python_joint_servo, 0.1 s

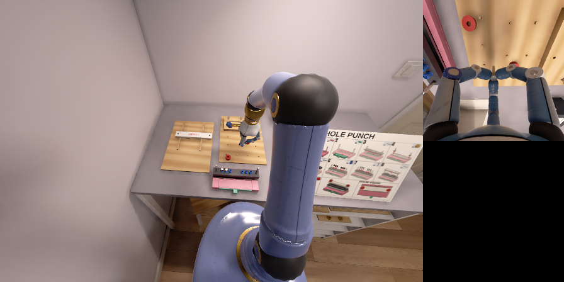R joints -9 26 -7 107 4 46 30, 506 30 90, 2 0 -100, 87 -50 2, 8, tips 0 -12 132, 11 6 132, -10 6 131. Torso joints 596. Base. Head 5 52. Camera 15 157 704, 62 5 -78, 8 -100 0
arm.servo_j([-0.159, 0.451, -0.115, 1.866, 0.074, 0.807, 0.526])
arm.gripper.move(0.008)
arm.move_thumb(0.000, -0.012, 0.132)
arm.move_index(0.011, 0.006, 0.132)
arm.move_middle(-0.010, 0.006, 0.131)
torso.move(0.596)
base.move(0.000, 0.000, 0.000)
head.move(0.079, 0.902)

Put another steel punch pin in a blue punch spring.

arm.servo_j([-0.238, 0.319, -0.109, 2.057, 0.056, 0.760, 0.614])
arm.gripper.move(0.000)
arm.move_thumb(0.000, -0.007, 0.129)
arm.move_index(0.005, 0.002, 0.127)
arm.move_middle(-0.005, 0.003, 0.128)
head.move(0.079, 0.900)
